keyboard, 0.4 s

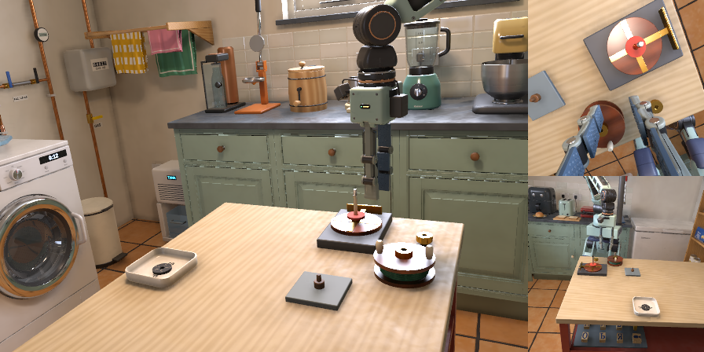R 186 288 819, -1 100 0, 60 0 80, 42. Base. Camera 431, -3 30 95, 100 9 0

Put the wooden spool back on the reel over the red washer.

> d20 f25 s68
